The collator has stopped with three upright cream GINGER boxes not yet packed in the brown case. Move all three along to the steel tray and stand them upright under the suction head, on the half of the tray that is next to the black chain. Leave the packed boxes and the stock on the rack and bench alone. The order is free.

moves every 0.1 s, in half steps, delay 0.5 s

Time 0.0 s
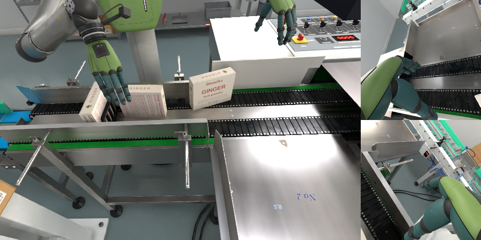C549 R450588360501600501545500411096t515488623i521606624m504606625r487607622l472604602e363575405 L571576407500600500454500589096t515512623i521394624m504394625r487393622l472396602e580568502

hold
L496504499499500502500
L480522491495504507500
L452546480491508518500e490524511
L418570475485512529500e485534518
L390582475481514540500e479546524
L373580482480514548500e473552528
L372564490480512550500e471550528
L384544498483510547500e472544526
L412526502486506538500e477534522
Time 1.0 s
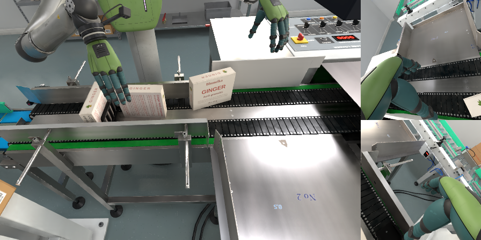C549 R450588360501600501545500411096t515488623i521606624m504606625r487607622l472604602e363575405 L564582404491599496458500591096t515512623i521394624m504394625r487393622l472396602e579570503

L451512501492502523500e487518512
Le494508504
hold
hold
L500500500
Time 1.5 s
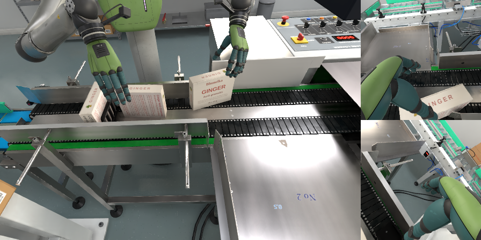C549 R450588360501600501545500411096t515488623i521606624m504606625r487607622l472604602e363575405 L531599400451586484468500595096t515512623i521394624m504394625r487393622l472396602e572582509

Lt500499500i500501500m500501500r500501500l500501500
L501500503501500496500t500496501i500505501m500505500r500505500l500503502
L502502505503500492500t500495501i500506501
L505502510504500489500t500492501i500507501m500505500r500505500
L506502513505498487500i500506500m500505500r500505500l500503501
L506504513506498483500t500494500i500505500m500505500r500505500l500503502
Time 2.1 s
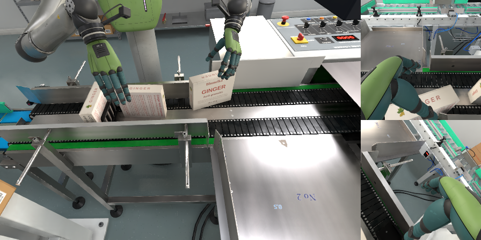C549 R450588360501600501545500411096t515488623i521606624m504606625r487607622l472604602e363575405 L526600400446582482469500595096t515512623i521394624m504394625r487393622l472396602e570584511

L505506515507500481500t500495500i500504500m500505500r500505500l500502501
L505512515507500481500t500495500i500505500m500505500r500505500l500499500
L505522515507500481500t500495500i500505500m500505500r500505500l500501500
L501534509505500485500t500495500i500504500m500505500r500505500l500502501
L497542503t500495500i500505500m500505500r500505500l500504502
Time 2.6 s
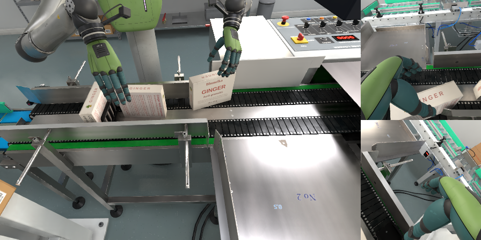C549 R450588360501600501545500411096t515488623i521606624m504606625r487607622l472604602e363575405 L528600402452586484468500595086t515503624i521404626m504400625r488400622l472399604e571583511

L496546501t500496500i500505500m500505500r500505500l500505502
L496542499t500496500i500505500m500505500r500505500
L496536499t500496500i500505500m500505500r500505500l500504501
L498530499t500496500i500505500m500505500r500505500l500506501
L498524499t500496500i500505500m500505500r500505500l500508501e496504505
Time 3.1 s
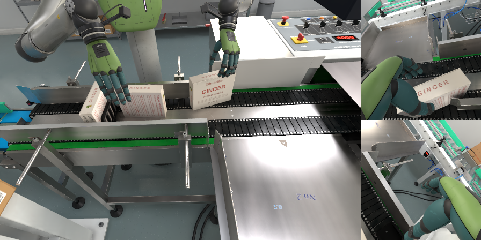C549 R450588360501600501545500411096t515488623i521606624m504606625r487607622l472604602e363575405 L529606406467594489468500595071t515496624i521411625m504408625r488408622l472403606e573579511

L498518499t500496500i500505500m500505500r500505500l500507501e499502502
L500512500t500496500i500505500m500505500r500505500l500506500
Lt500496500i500505500m500505500r500505500l500505500
L500500500t500496500i500505500m500505500r500505500l500504500
Lt500496500i500501500m500505500r500505500l500505500
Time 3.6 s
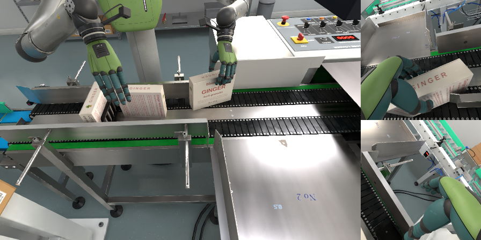C549 R450588360501600501545500411096t515488623i521606624m504606625r487607622l472604602e363575405 L528617406468594489468500595056t515489624i521420625m504417625r488417622l472412609e571583512

Lt500501500m500505500r500505500l500505500
Lt500499500i500502500m500501500r500506500l500505500
Lt500491499i500506499m500501499r500501500l500505500
Lt501482497i500509498m500502499r500501500
Lt501478496i500510498m500504499r500502499
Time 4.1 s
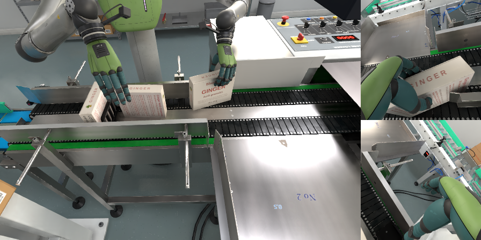C549 R450588360501600501545500411096t515488623i521606624m504606625r487607622l472604602e363575405 L528619406468594489468500595044t515484625i521426626m504425625r488425622l472421609e570583513

Lt501480496i500509498
Lt501480496i500511498m500505499
hold
hold
R485500501 L500486500
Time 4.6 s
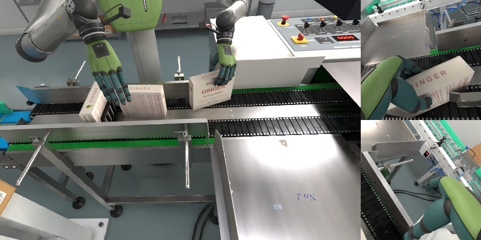C549 R450588360501600501545500411096t515488623i521606624m504606625r487607622l472604602e363575405 L528619406468594489468500595041t515483624i521427625m504427625r488427622l472428609e570583513

R463500502 L500466500
R438500501 L507442492500494500500
R423500502 L519426482500488500500
R413500500 L534440465500478500500
R408500501 L548470449500468500500e519480454
R410500502 L555494441499464502500e515486452
R410500502 L558500440499462502500
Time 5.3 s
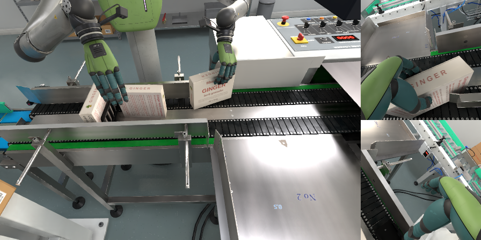C549 R448588360501600501545500411096t515488623i521606624m504606625r487607622l472604602e360575406 L528617406468594489468500595040t516483624i521427625m504427625r487428621l472428609e571582512

R408500503 L558502440500462500500
R410500502 L555502441498464499500
R408500501 L557502442498462499500
R408498501 L555502441498462499500
R410500502 L556500439498462499500t499481496
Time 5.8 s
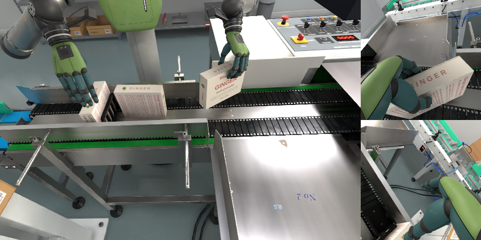C549 R424588360501600500545500411096t515488623i521606624m504606625r487607622l472604602e341576415 L538604395470594482447500585040t516483624i521427625m504427625r487428621l472428609e576578501

R415500501 L555502441500462500500
R422500499 L555502441500462500500
R430500500 L556502439498462499500
R444500501 L555502437498464499500
R457500501 L556502433498464499500
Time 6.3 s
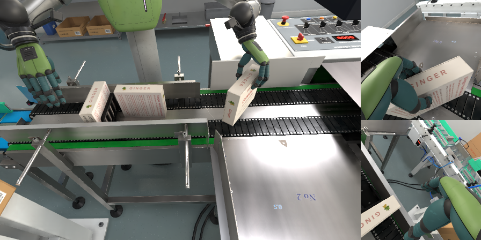C549 R398588360501600500545500411096t515488623i521606624m504606625r487607622l472604602e323573429 L554605379478593472421500561040t516483624i521427625m504427625r487428621l472428609e574582486

R475500499 L556504422498464499500
L555508412498466499500e456490403
L548512402498472499500e451478399
L540512402499480497500e447470400
L530512405499488497500e445462406
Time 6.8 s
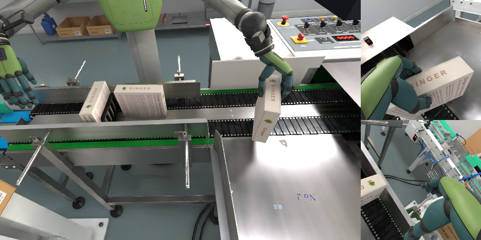C549 R378588360501600500545500411096t515488623i521606624m504606625r487607622l472604602e313568441 L570606362489593465405499530040t515483624i521427625m504427625r487428621l472428609e567589467

L521514412
L515512429
L509510446
L505506468
L501502485498500499500
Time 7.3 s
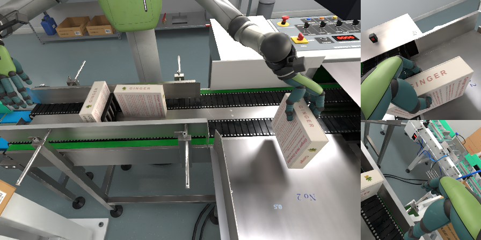C549 R375588360501600500545500411096t515488623i521606624m504606625r487607622l472604602e311567443 L584609338498593463400499503040t515483624i521427625m504427625r487427621l472428609e554585441

hold
hold
L500518500
L500534500
L499536502
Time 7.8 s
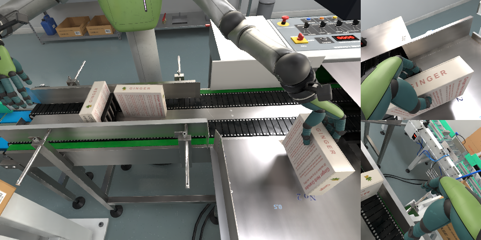C549 R375588360501600500545500411096t515488623i521606624m504606625r487607622l472604602e311567443 L588612321499593463400500501040t515483624i521427625m504427625r487427621l472428609e543574423

L498524499
L500512500
hold
hold
hold
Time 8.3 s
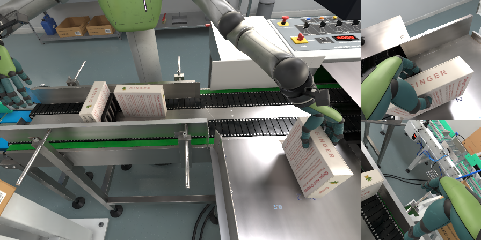C549 R375588360501600500545500411096t515488623i521606624m504606625r487607622l472604602e311567443 L588616321500593463400500501040t515483624i521427625m504427625r487427621l472428609e542574423

hold
Le506496502
Le514488503
L500498500e518482504
Le518482504
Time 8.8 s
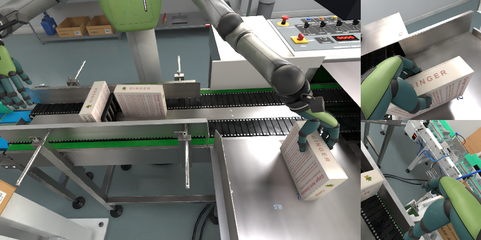C549 R375588360501600500545500411096t515488623i521606624m504606625r487607622l472604602e311567443 L588620321500593462400500501040t515483624i521427625m504427625r487427621l472428609e541575423

Le518480504
L497500501e516478502
L499500502e515478501
Le513478500
Le513478500
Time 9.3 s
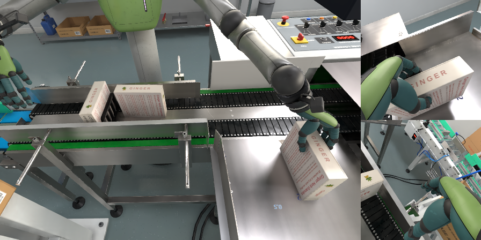C549 R375588360501600500545500411096t515488623i521606624m504606625r487607622l472604602e311567443 L588619321500593462400500501040t515483624i521427625m504427625r487427621l472428609e543573423

Le511476500
hold
hold
L500500500
hold
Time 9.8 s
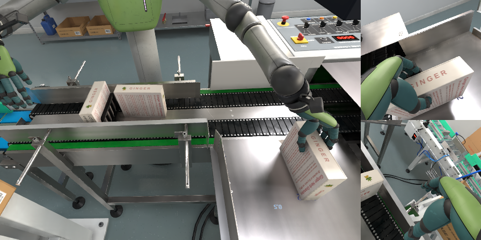C549 R375588360501600500545500411096t515488623i521606624m504606625r487607622l472604602e311567443 L588619321500593462400500500040t515483624i521427625m504427625r487428621l472428609e547568424

hold
Lt500483497i499509498m500504499r501502500
Lt500493499i500504499m500502499r500501500
Lt500501500i500499500m500499500r500499500l500499500
Lt500501500
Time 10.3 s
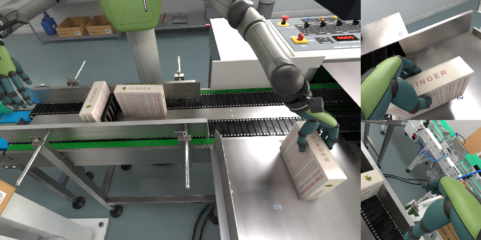C549 R375588360501600500545500411096t515488623i521606624m504606625r487607622l472604602e311567443 L588619321500593462400500500040t515483624i521427625m504427625r487428621l472428609e548565424

Lt500501500i500498500m500498500r500498500l500498500
Lt500501500i500498500m500497500r500497500l500497500
Lt500504500i500495500m500495500r500495500l500494500
Lt500509500i500490500m500490500r500489500l500486500
Lt500513500i500485500m500486500r500485500l500484499
Lt500509500r500488500l500488498
hold
Lm500498500l500498499
Lr500499500
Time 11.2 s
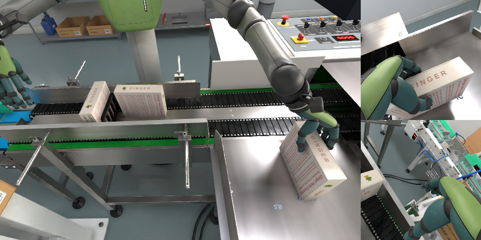C549 R375588360501600500545500411096t515488623i521606624m504606625r487607622l472604602e311567443 L588619321500593462400500501048t515486624i521424625m504423625r488424622l472424609e548565424

L501480504
L498454510
L494430517502502501500
L484418522502506501500e548468532
L459432532500516500500
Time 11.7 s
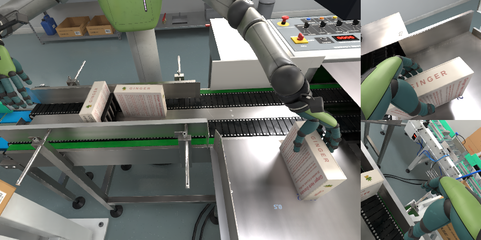C549 R375588360501600500545500411096t515488623i521606624m504606625r487607622l472604602e311567443 L588619321500593462400500501074t515498624i521409625m504409625r487409622l473410609e548565424

L429458544502526501500
L410484550502534501500
L403496550502536501500
L403502550502536501500
L402504548502536501500e527498542
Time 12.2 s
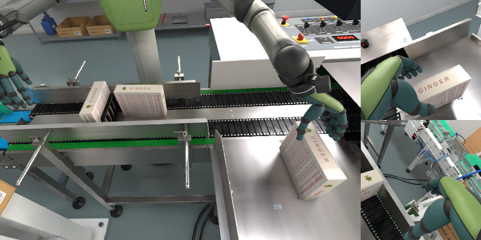C549 R375588360501600500545500411096t515488623i521606624m504606625r487607622l472604602e311567443 L586606324499593462400500502074t515498624i521409625m504409625r487408622l473409609e556560429

L402504548501538503500
L402502548501538503500
L404500548502536501500
L402502548502536501500
L405500546502536501500e507496511
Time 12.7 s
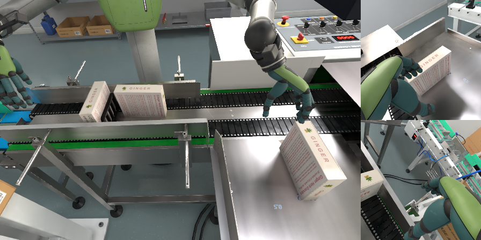C549 R375588360501600500545500411096t515488623i521606624m504606625r487607622l472604602e311567443 L563599337490593464405501531074t515498624i521409625m504409625r487408622l473409609e568561444

L405500546502536501500e504496506
L405500546502536501500e501500503
L404502548502536501500e499504497
L402500548502536501500e494506494
L402500548502536501500e492508487
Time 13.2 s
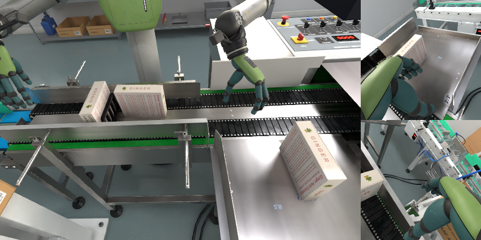C549 R375588360501600500545500411096t515488623i521606624m504606625r487607622l472604602e311567443 L536600350479593470420501560074t515498624i521409625m504409625r487408622l473409609e573561452

L403500546502536501500e489508483
L405500546500536500500e485510477
L405500546500534500500e482510474
L403500546500534500500
L403500546500536500500
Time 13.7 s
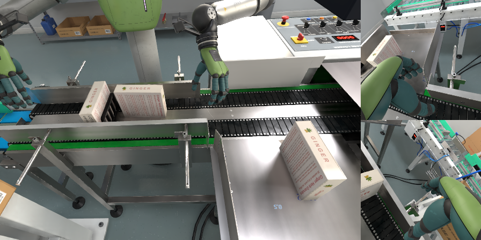C549 R375588360501600500545500411096t515488623i521606624m504606625r487607622l472604602e311567443 L510599363471594480445500583074t515498624i521409625m504409625r487408622l473409609e573561452

L405500546502536501500
L410498544502534501500
L413498541500532500500e464508459
L425500537500526500500
L443500528500520500500
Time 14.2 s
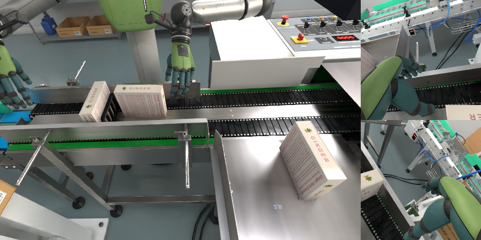C549 R375588360501600500545500411096t515488623i521606624m504606625r487607622l472604602e311567443 L486599374467594490471500596074t515498624i521409625m504409625r487408622l473409609e568564445

L466500518500514500500
hold
hold
L501500498
Lt500498500i500501500m500502500r500502500l500502501
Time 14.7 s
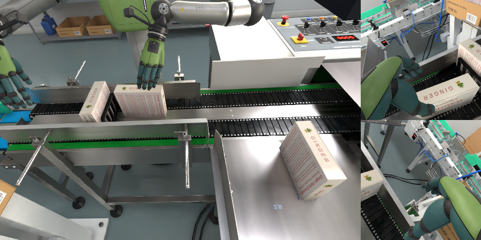C549 R375588360501600500545500411096t515488623i521606624m504606625r487607622l472604602e311567443 L459599387466594501505500600074t515498624i521409625m504409625r487408622l473409609e559567435

L496516499500498500500t500495500i500505500m500505500r500505500l500505501
L494536498500496500500m500505500
L492550497500494500500t500495500i500505500m500505500r500505500l499503500
L492558497t500496500i500505500m500505500r500505500l499503499
L494558498500498500500t500496500i500505500m500505500r500505500l500503500
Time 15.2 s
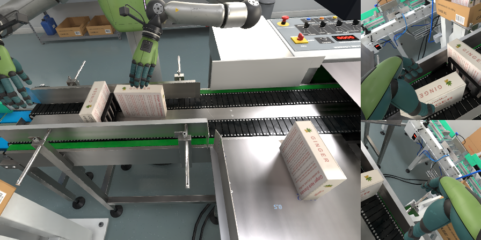C549 R375588360501600500545500411096t515488623i521606624m504606625r487607622l472604602e311567443 L455599389466594504511500599074t515498624i521409625m504409625r487408622l473409609e557568432

L496548499t500496500i500505500m500505500r500505500l500504500e497518508
L496538501t500496500i500505500m500505500r500505500l500505500
L497528501t500496500i500505500m500505500r500505500
L499516502t500496500i500505500m500505500r500505500l500504500
Lt500496500i500505500m500505500r500505500l500505500
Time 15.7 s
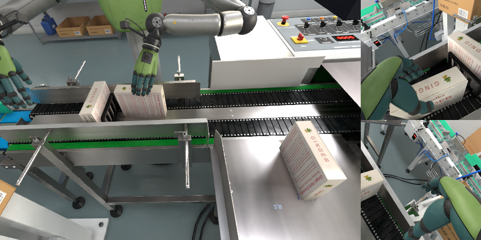C549 R375588360501600500545500411096t515488623i521606624m504606625r487607622l472604602e311567443 L453611389466594503508500600060t515491624i521416625m504417625r487416622l472417609e555574433

L501500498t500496500i500505500m500505500r500505500
Lt500495500i500505500m500505500r500505500l500504500
Lt500498500i500501500m500501500r500506500l500504500
Lt500490499i500504499m500501499r500501500
Lt501482497i500507498m500503499r500502499
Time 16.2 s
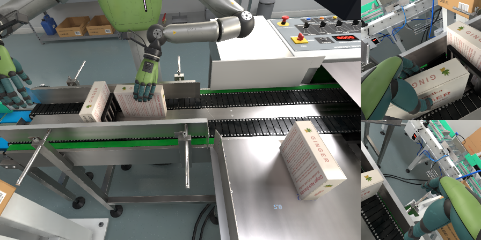C549 R375588360501600500545500411096t515488623i521606624m504606625r487607622l472604602e311567443 L452619389466594503507500600046t515486624i521424625m504425625r488424622l473423609e554578435

Lt501479496i500508498m500504499r500503499l500501500
Lt501479496i500510498m500506499r500503499
Lt500480496
L500498500
L500484500
L500462500
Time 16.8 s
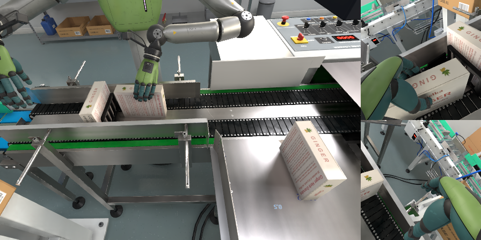C549 R375588360501600500545500411096t515488623i521606624m504606625r487607622l472604602e311567443 L452619389466594503507500600042t516484625i521427625m504427625r487428622l473429609e554578435

L500436500
L500416500e502458477
L500402500e499448472
L500392500e498444471
L510394497500496500500e500444477
L521400495500490500500e504446484
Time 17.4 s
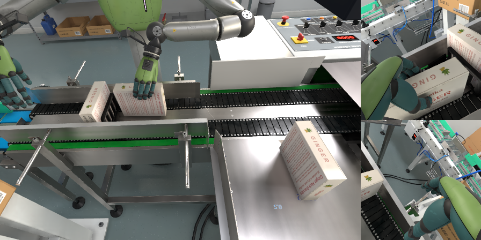C549 R375588360501600500545500411096t515488623i521606624m504606625r487607622l472604602e311567443 L453617389466594503507500600040t516483624i521427625m504428625r487428621l472429609e554577434

L546428489500480500500e519458505
L571462485500470500500
L583488483502464501500
L583498481500464500500t499480496l501501500
L583502481500464500500
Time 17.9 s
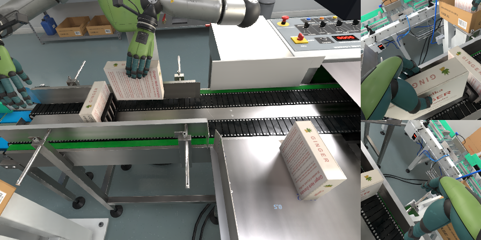C549 R375588360501600500545500411096t515488623i521606624m504606625r487607622l472604602e311567443 L453589388466594502506500600040t516483624i521427625m504428625r487428621l472429609e554564428

L583500481500462500500
L585500482500462500500e531488539
L583502481500462500500e529486538
L583502481500464500500
L583502481500464500500
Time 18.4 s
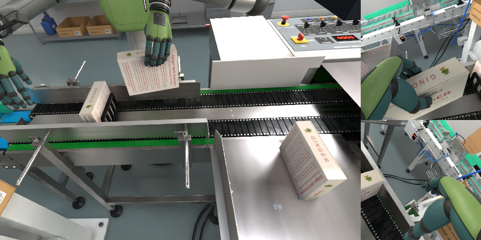C549 R375588360501600500545500411096t515488623i521606624m504606625r487607622l472604602e311567443 L469579385466594494482500598040t516483624i521427625m504428625r487428621l472429609e562558435

L583502481500462500500
L581500482500462500500
L583500481501462498500
L583502481501464498500
L583502481498464499500e512490519
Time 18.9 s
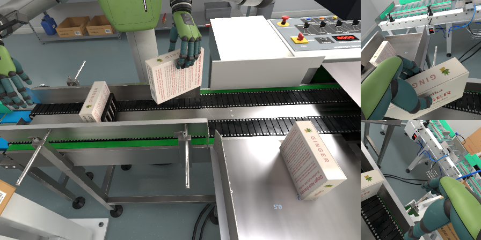C549 R375588360501600500545500411096t515488623i521606624m504606625r487607622l472604602e311567443 L492580379469594482449500586040t516483624i521428625m504428625r487428621l473429609e571556445

L583500481498462499500e509490516
L581500481500462500500e505494510
L582502479500462500500e504498508
L585504477500462500500e501498503
L583506475498464499500
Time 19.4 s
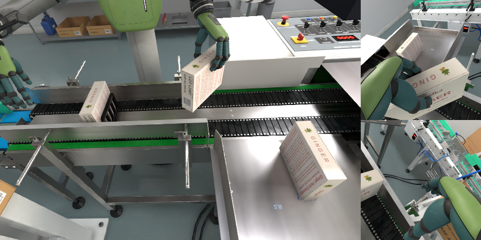C549 R375588360501600500545500411096t515488623i521606624m504606625r487607622l472604602e311567443 L517581374478594473421500561040t516483624i521428625m504428625r487428621l473429609e575555453

L581514459498464499500
L578526443500466500500
L562538429501474498500
L546546421499482497500
L529552415498490499500t498480496i499510498m501506498r501502500l499501500e462518441
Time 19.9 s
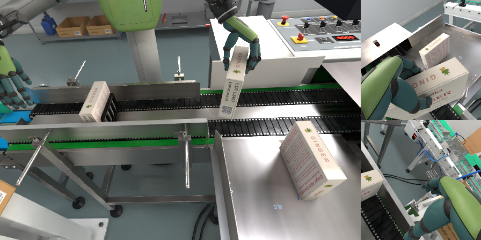C549 R375588360501600500545500411096t515488623i521606624m504606625r487607622l472604602e311567443 L541582368489594466405499530040t516483624i521428625m504428625r487428621l473429609e576553456

L517556411498496499500e456516439
L512556409498498499500e448518437
L507558409e441520434
L505552417e439516440
L503546427
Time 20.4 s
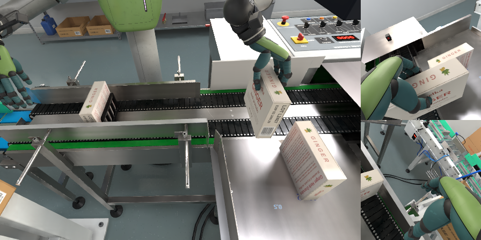C549 R375588360501600500545500410096t515488623i521606624m504606625r487607622l472604602e311567443 L560590352499594465400500503040t516483624i521428625m504428625r487428621l473429609e571557447

L502536441
L500528453
L499514472
hold
hold
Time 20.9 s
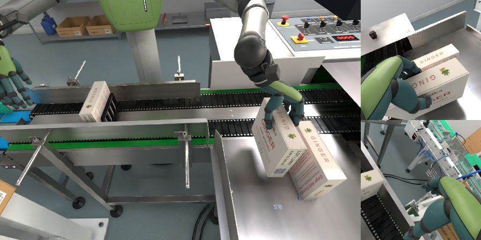C549 R375588360501600500545500411096t515488623i521606624m504606625r487607622l472604602e311567443 L564606329499594465400499500040t515483624i520428625m504428625r488428622l472428609e557562430

hold
Lt500480496r500503499l501502500
hold
L500504500
L500522500
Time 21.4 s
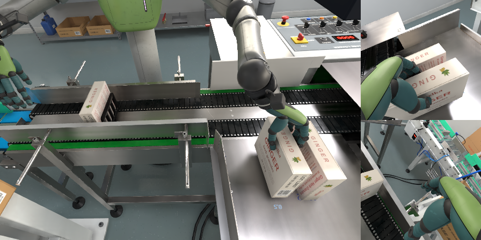C549 R375588360501600500545500411096t515488623i521606624m504606625r487607622l472604602e311567443 L565613319499593464400500500040t515483624i520428625m504428625r488428622l472428609e547563422

L498534499
L498530499
L500518500
L502508501
hold
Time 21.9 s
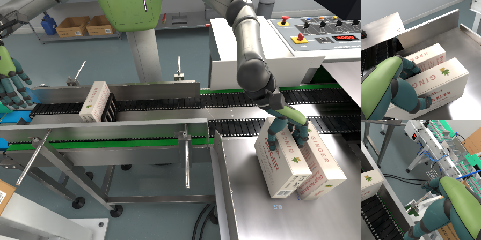C549 R375588360501600500545500411096t515488623i521606624m504606625r487607622l472604602e311567443 L565613319500593464400500501040t515483624i520428625m504428625r488428622l473429610e547564422

hold
L500502500t500488498i500506499m500503499r500501500l500501500
Lt500498500i500501500m500501500r500501500l500501500
Lt500501500i500499500m500499500r500499500l500499500
Lt500501500i500498500m500498500r500498500l500498500
L500502500t500501500i500497500m500497500r500497500l500497500
Lt500501500i500497500m500497500r500497500l500496500
Lt500506500i500493500m500492500r500491500l500489500
Lt500512499i500488500m500487500r500486500l500484499
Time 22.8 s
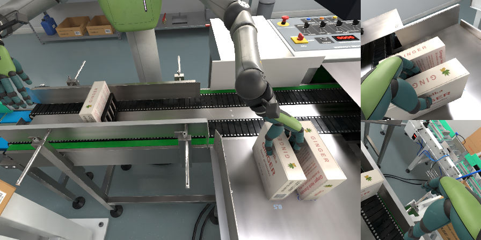C549 R375588360501600500545500411096t515488623i521606624m504606625r487607622l472604602e311567443 L565619319500593464400500501042t515484624i520428625m504428625r488428621l473429610e545566422

Lt500515499i500486500m500486500r500485500l500484498
Lt500509499
Lt500501500
hold
L499490502t500497501
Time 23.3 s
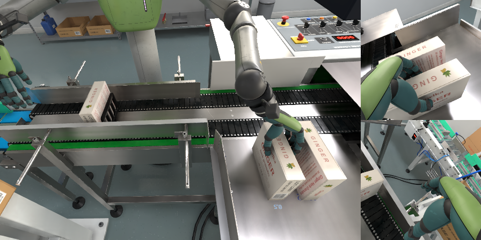C549 R375588360501600500545500411096t515488623i521606624m504606625r487607622l472604602e311567443 L565619319500593464400500501054t515490625i521421625m504421625r488421622l473419610e545566422

L500466506
L498438512500502500500
L492416516500506500500e536464517
L477418522500514500500
L458448527503526499500
L444478526504534499500
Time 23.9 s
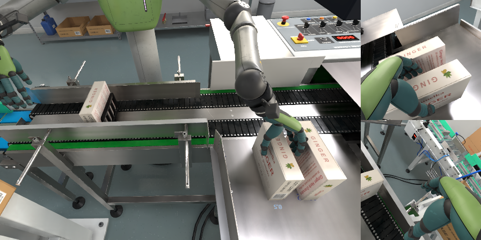C549 R375588360501600500545500411096t515488623i521606624m504606625r487607622l472604602e311567443 L565619319500593464400500501075t515499624i521409625m504409625r488408622l473407608e545566422

L437494526502538501500
L435498526502538501500
L438500524502538501500
L436500524502538501500e522496523
L438500524502538501500
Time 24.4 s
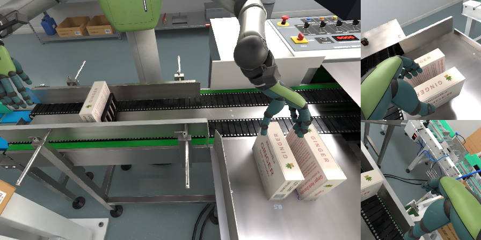C549 R375588360501600500545500411096t515488623i521606624m504606625r487607622l472604602e311567443 L559601324496593464401501512074t515498625i521409625m504409625r488408622l473407608e555560428

L437500522502538501500
L436502524502538501500
L436500524502538501500
L436500524503538499500
L436500524501538498500
